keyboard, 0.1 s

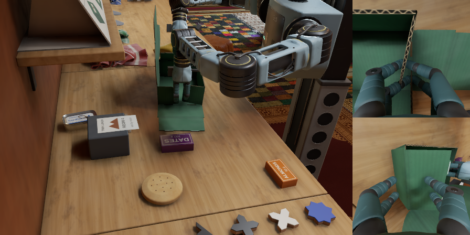R 27 493 1273, 2 82 -57, 1 -57 -82, 53, tips 19 -36 131, 19 33 131, -19 47 129, -19 -35 131. L 33 568 1029, 0 100 0, 3 0 -100, 0, tips 18 -5 124, 19 -18 129, -19 -6 126, -19 8 126. Base. Camera 1396, 2 53 85, 100 -3 0

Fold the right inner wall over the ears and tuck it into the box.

R> f7 s2 i6 z3 middle 0 -6 1
